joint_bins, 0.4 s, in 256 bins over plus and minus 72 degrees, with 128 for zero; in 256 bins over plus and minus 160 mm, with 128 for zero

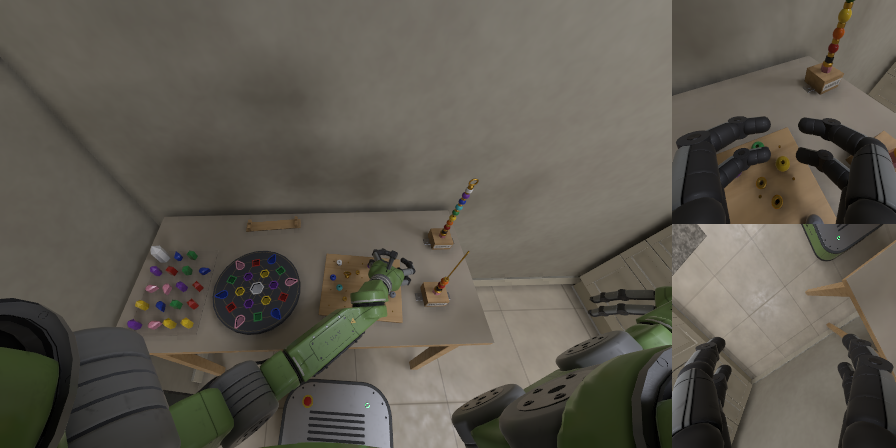R joints 63 5 79 25 127 139 5, 300 -634 219, 0 0 -100, 51 86 0, 126, tips 18 -74 147, 18 74 147, -18 74 147, -18 -74 147. L joints -48 -24 54 54 -25 -37 141, 503 -158 76, 75 -39 -53, -46 -89 0, 27, tips 18 21 130, 18 -21 130, -18 -22 131, -18 21 131. Torso joints 775. Base. Camera 105 2 812, 58 4 -81, 6 -100 0

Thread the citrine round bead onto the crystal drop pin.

128 128 128 128 128 128 128 255 128 128 128 128 128 128 128 128 128 128 128 128 128 129 126 127 126 130 129 54 128 128 128 128 128 128 128 128 128 128 128 128 128 128 128 128
